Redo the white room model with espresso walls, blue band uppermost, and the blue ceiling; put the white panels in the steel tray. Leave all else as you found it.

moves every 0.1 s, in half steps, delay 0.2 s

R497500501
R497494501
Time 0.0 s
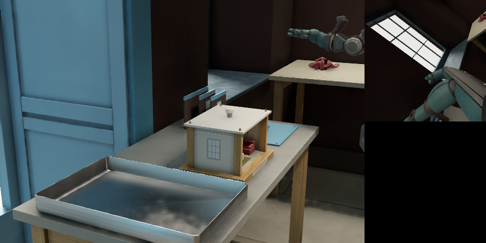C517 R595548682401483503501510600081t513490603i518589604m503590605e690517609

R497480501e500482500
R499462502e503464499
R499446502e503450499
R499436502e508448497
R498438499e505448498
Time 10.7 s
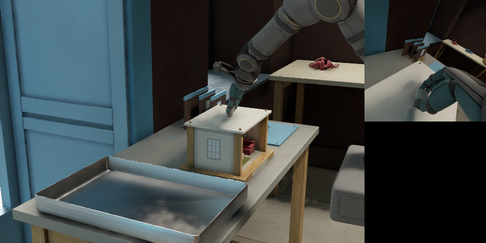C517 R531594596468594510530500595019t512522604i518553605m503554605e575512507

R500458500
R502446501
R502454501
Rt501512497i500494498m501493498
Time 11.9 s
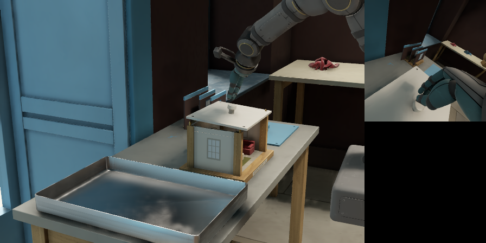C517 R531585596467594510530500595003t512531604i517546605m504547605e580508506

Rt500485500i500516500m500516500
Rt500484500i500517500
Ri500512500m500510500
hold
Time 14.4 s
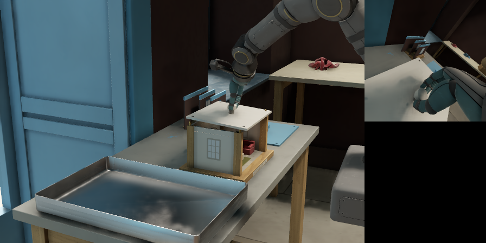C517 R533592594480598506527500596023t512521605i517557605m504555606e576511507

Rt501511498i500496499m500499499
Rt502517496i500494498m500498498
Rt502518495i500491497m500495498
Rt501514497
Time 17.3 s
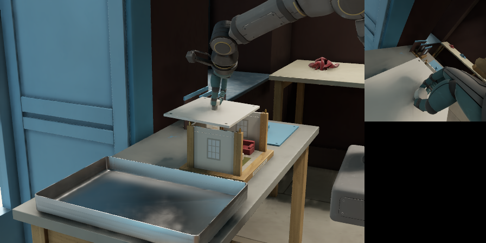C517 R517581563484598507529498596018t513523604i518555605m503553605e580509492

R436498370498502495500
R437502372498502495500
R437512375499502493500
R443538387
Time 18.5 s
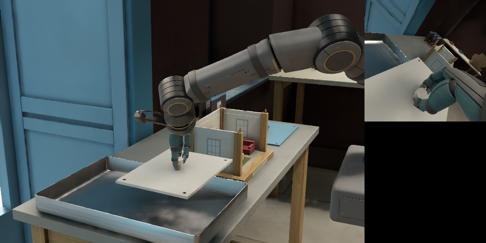C517 R493604516490599507532496595018t513523604i518555605m503553605e564534476

R501576503
R501556503
R501542503t500512497i499492498m501495498
R502526501t500504499i500497499m500498499
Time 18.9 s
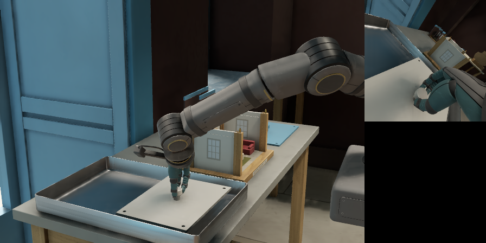C517 R492624515490599508532496595018t513523604i518555605m503553605e560543475

R502514501t500499500i500501500m500501500
Rt500499500
Rt500499500i500502500m500502500
Rt500498500i500502500m500503500
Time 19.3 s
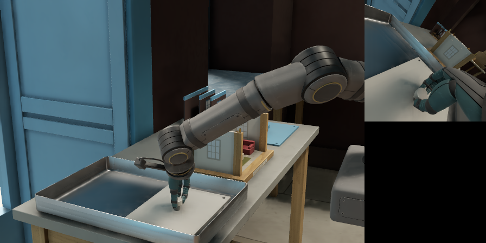C517 R492630515490599508532496595020t512522604i518555605m503553605e559546475

Rt500495500i500506500m500508500
Rt500494500i500506500m500508500
Rt500496500
hold
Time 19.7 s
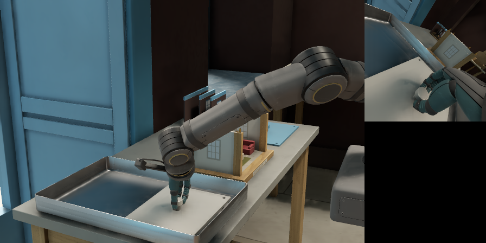C517 R493630515490599507532496595026t512519604i518559605m503557605e559547475

R501482503
R501460503t500502500i500499500m500498500
R505430509t500505500i500495500m500494500
R508410520
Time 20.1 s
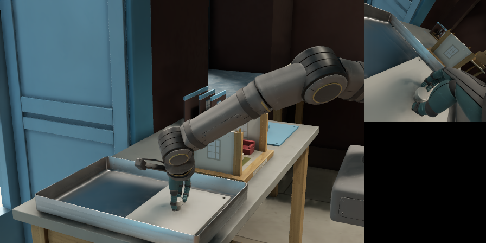C517 R493630515490599507532496595035t512515604i518563605m503563605e559546475

R519400540503502508500t500505500i500495500m500494500
R528398562506504516500t500504500i500495500
R538406582509506527500t500504500
R547418597512508535500m500498499
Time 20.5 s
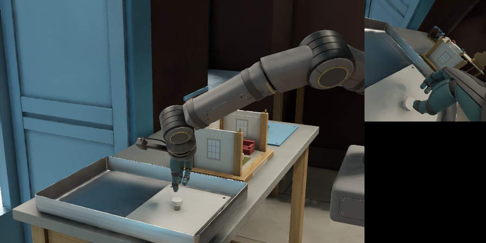C517 R494617518489599508532496595025t512520604i518558605m503557606e563538476

R550428605513510537500t500499500m500499500
R552434609514510540500t500502500i500498500m500499500
R554440614514510540500t500501500i499500500
R556450615516510541500i500501500
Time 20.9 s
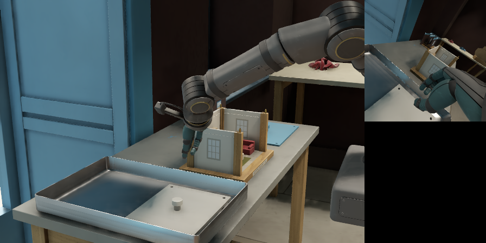C517 R500603532473595514536496593019t513523604i518555605m503554605e571525475

R559464619516510541500i500501500
R562482620516510541500m500501500
R561500613515508538500
R558516603514508535500
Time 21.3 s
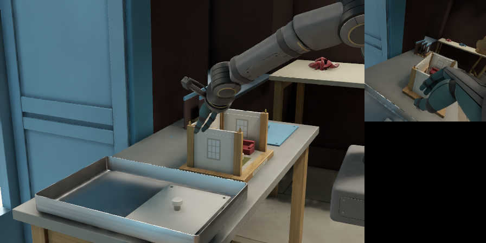C517 R508594551453585524542498591018t513524604i518555605m503554605e577520474

R543536578511506528500
R529556551
R514562527
R506558512
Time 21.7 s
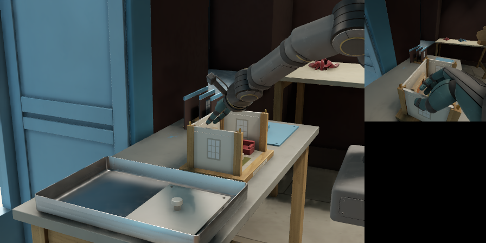C517 R517595568438572532546500589018t513524604i518555605m503555605e573525472

R502540505
R502522501
hold
hold
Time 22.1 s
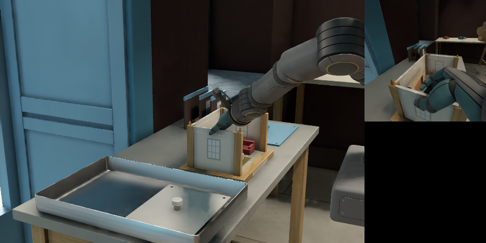C517 R518604571436569534547500589018t513524604i518555605m503555605e567534471

hold
R499500502i500499500m500499500
Rt500505500i500495500m500495500
hold
Ri500495500m500495500
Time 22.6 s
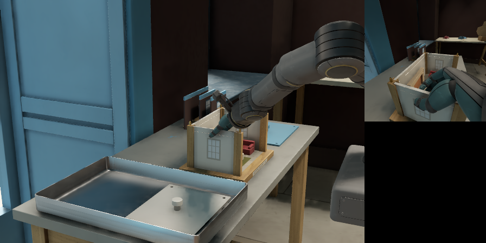C517 R518605571436569534547500588018t513524604i518554605m503555605e567534471

Rt500504500i500494500m500494500
Rt500504500i500494500m500495500
Rt500504500i500494500m500494500
Rt500501499m501499499
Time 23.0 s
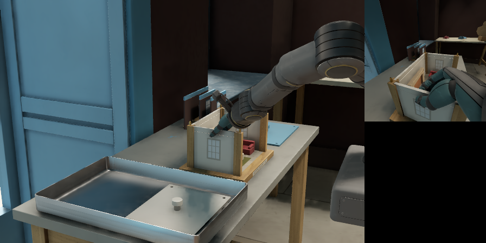C517 R518605571436569534547500588006t513530604i518548606m503548606e567534471

Rt501508497i499495497m501498498
Rt501515494i499491495m501496497
Rt502518493i499490495m500495498
R501484503m500495498
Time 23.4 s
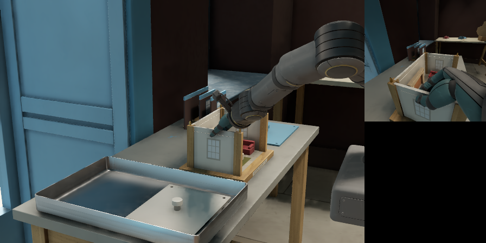C517 R518605571436569534547500588003t513530604i517545606m504546605e567534471

R501464503
R501434503i499489495
R502410501
R502392501
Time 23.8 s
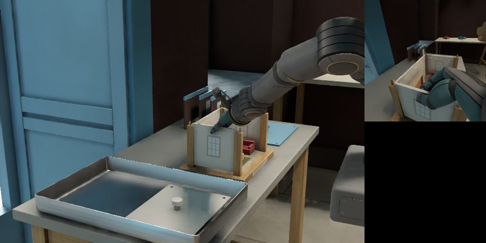C517 R518602571436569534547500588001t513532604i517545605m504546605e568533471

R502382501
R501382503
R501386503
R501402503e555448519
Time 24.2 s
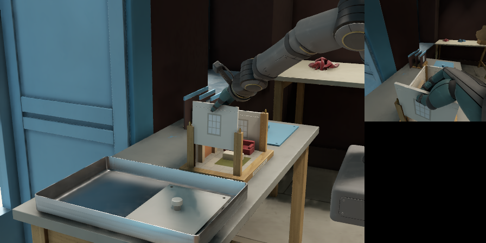C517 R518585571436570534547500589001t512532604i516545605m504546605e576522473

R501422503
R501448503
hold
hold
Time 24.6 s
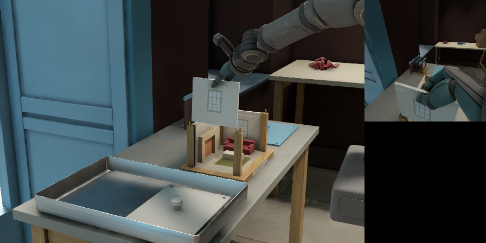C517 R519570571436570534546500589001t512532604i516545605m504546605e585512475

hold
hold
R481498489494500504500
R459496474485500508500
R431496454476500513500
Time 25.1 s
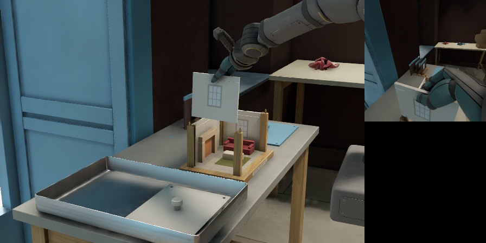C517 R519567571436570534547500589001t512532604i516545605m504546605e587511476

R410500442468500516500
R396510435462498520500
R390522434459498521500
R391540440459498521500
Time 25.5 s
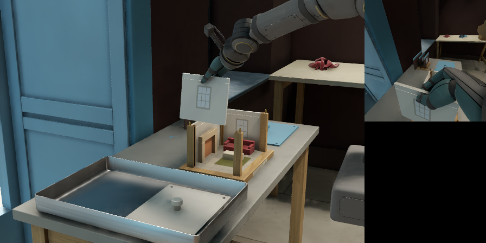C517 R511567566433569528546509588001t512532604i516545605m504546605e587509480

R392556447459498521500
R396572453458498522500
R398580458458498522500
R399586461459498521500
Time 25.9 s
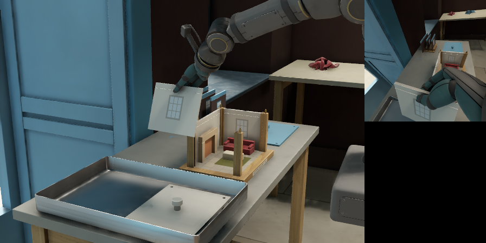C517 R491572554425565511543536583001t512532604i516545605m504546605e580511486

R401588462459500521500
R401590462459500521500
R401590462459500521500
R401590462461498521500
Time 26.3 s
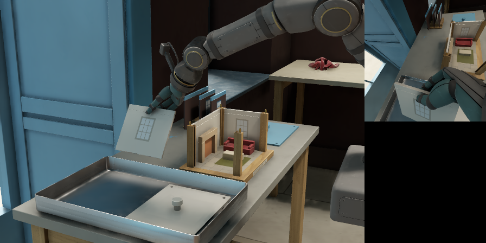C517 R476584547419558499538555574001t512532604i516545605m504546605e569518493

R403590463461498521500
R416592467466498519500
R432594475471500515500
R459594485
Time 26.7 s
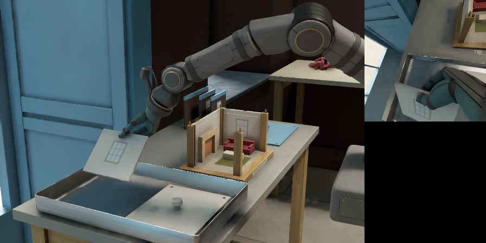C517 R459598540413547487531574560001t512532604i516545605m504546605e559530502

R480588495
R498576504496500503500
R505564509
R507552514
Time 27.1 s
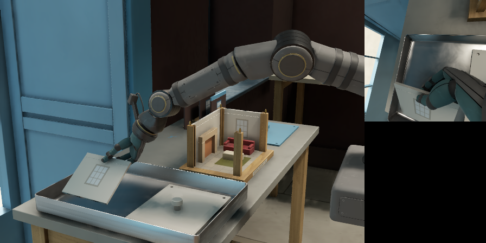C517 R448614536409538480525584548001t512532604i516545605m504546605e553543508

R509544518
R511540519
R511534519t501512496i501491497m500496499
R508524515t500504499i501497499m500499500
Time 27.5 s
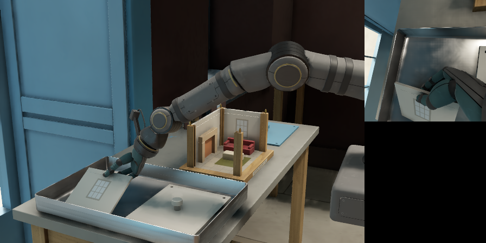C517 R449623537409537480524585547001t512532604i516545605m504545605e552549510

R505514509t499499500i500499500m500501500
Rt499498500i499500499m500502499
Rt499498500i499501499m500503500
Rt499497500i499502499m500503500
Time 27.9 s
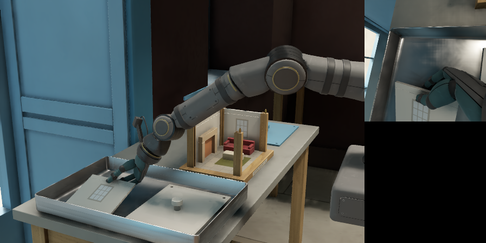C517 R450628540409537480524585547003t513531604i517547606m503546606e552551512

R502498501t499496500i499504500m500504500
Rt500497500
Rt500499500
R503498504m500501500
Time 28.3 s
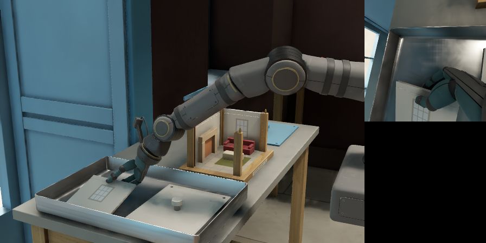C517 R450629540409537480524585547009t512528604i516550605m503549605e552551512

R510496520i500500499
R521492541t500498500i500503499m500503500
R528482553i501503499
R531466557i502503500m500503500
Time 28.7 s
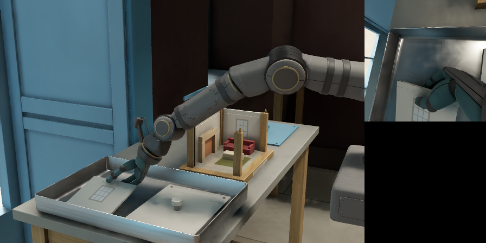C517 R450629540409537480524585547012t512527604i515552605m503551605e552551513

R529434547i502501500
R529404536501500498500t500499500i501500501
R545388530509500495500
R567386532518500491500
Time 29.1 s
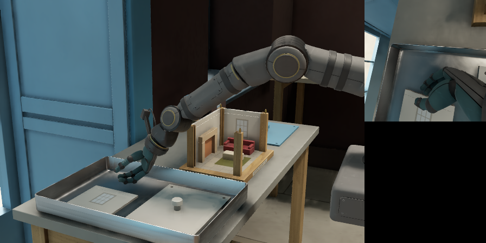C517 R455624549409537480524585547017t512525604i517555605m503554605e554544518

R590396534524500487500
R605406539527500484500
R615416541530500483500
R617424547533500482500
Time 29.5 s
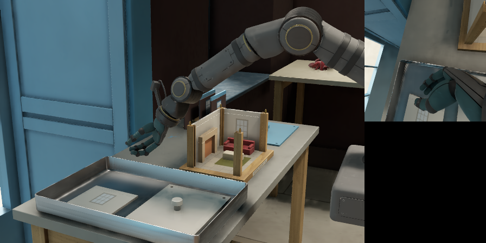C517 R462608553410540482526581552018t512524604i517555605m503554605e561528515

R618436558534500481500
R617452571534500481500
R613470584534500481500
R608486595533502482500
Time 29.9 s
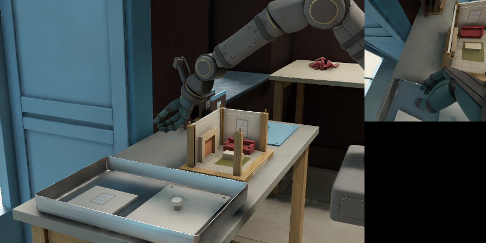C517 R483594561415552491534567566018t512524604i517555605m503554605e572514508

R605498601533502482500
R601502603533502482500
R601504603533500482500
R601506605533500482500
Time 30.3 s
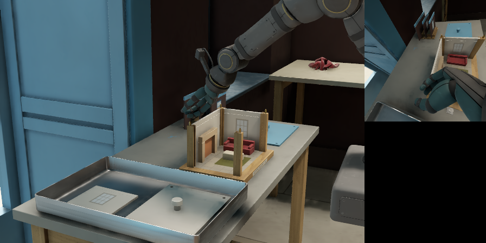C517 R501590576421561502540550577018t512524604i517555605m503554605e577510507

R601506605530500483500
R601508603530500483500
R601508603530502483500
R601508603533502482500
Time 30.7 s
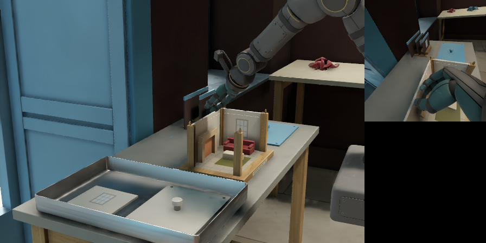C517 R518592593427567513544531584018t512524604i517555605m503554605e578509510

R597512599533500482500
R590520591530500483500e471532537
R567540569521500488500e464540538
R541558544e461546535
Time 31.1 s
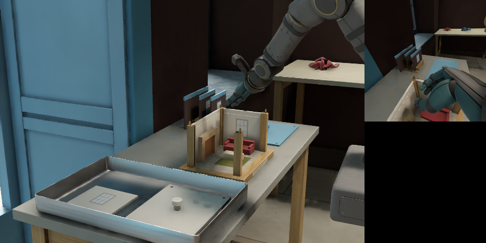C517 R533593608433570524546514588018t512524604i517555605m503554605e577511516

R520564523505500498500e464544529
R509558509e471538519
R504538502e481524511
Re491512505
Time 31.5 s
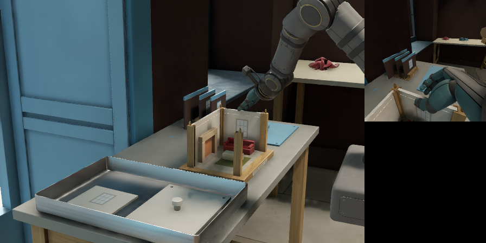C517 R543601619437571532546501589018t512524604i517555605m503554605e571518522

R500506500
hold
hold
Rt500502500i500497500m500498500
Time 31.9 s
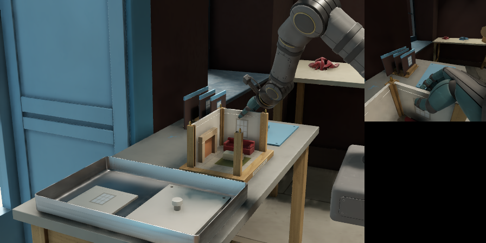C517 R544606620437571532546500589018t512524604i517555605m503554605e569521523

Rt500504500i500495500m500496500
Ri500494500m500496500
Rt500504500i500494499m500496500
Rt500503500i500494499m500496500
Rt500503500i500495500m500496500
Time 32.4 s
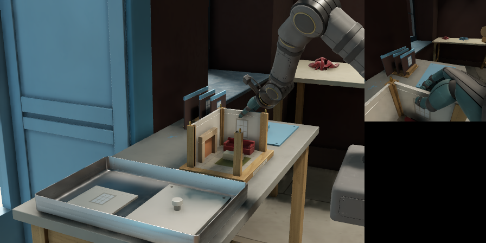C517 R544606620437571532546500589010t512528604i517550606m503551605e569521523

Rt500503500m500495500
Rt500499500i500501500m500495500
Rm500495500
Rt501506498i500495498m500499499
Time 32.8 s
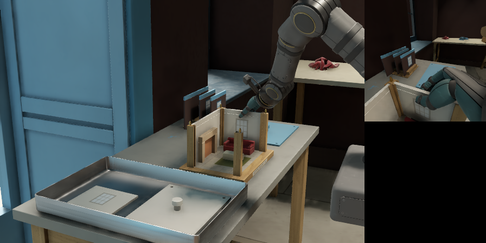C517 R544606620437571532546500589004t512530605i517546606m503546605e569521524

Rt501514496i500490497m500497498
Rt502519493i499487495m501495496
R500496500t502517494
R500480500i499488495
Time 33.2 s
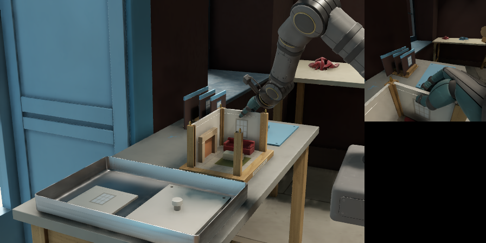C517 R544606620437571532546500589002t513531604i518545605m503545605e569521524

R500456500
R500426500
R500404500
R500386500
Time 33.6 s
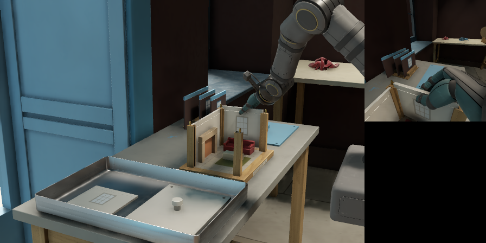C517 R544602620437571533546500589001t513531604i517544605m504545605e570519523

R500380500
R502380501
R502388501
R502408501
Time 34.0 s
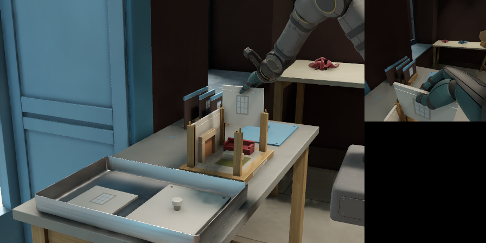C517 R544584620437571533546500589001t513531604i518544605m504545605e579510518

R500428500
R499456502
hold
hold
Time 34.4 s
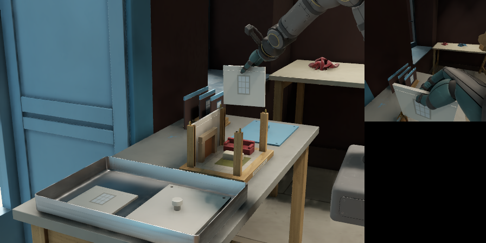C517 R544570620437571532546500589001t513531604i518544605m504545605e587505514

Rm500496498
hold
R500500500
R494496490497500501500
